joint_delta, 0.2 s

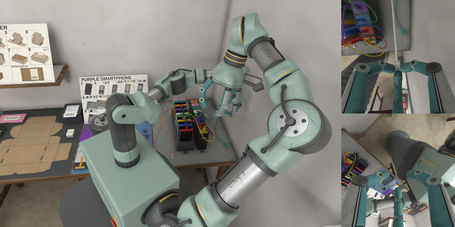R joints 143 14 -98 81 -76 135 29, 321 -30 565, -26 3 -97, -96 10 26, 44, tips 0 -30 147, 26 15 147, -26 15 147. L joints 96 14 -83 51 -129 123 -9, 632 116 275, -4 -7 -100, 100 -9 -3, 8, tips 0 13 133, 11 -9 132, -6 -4 130. Torso joints 422. Base. Camera -110 -373 1002, 46 60 -66, 81 -59 2

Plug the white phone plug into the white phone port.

R500500501501501498502499i500500500m500500500 L600491454507451546392492t500497497i496505497m500500500 B500500500
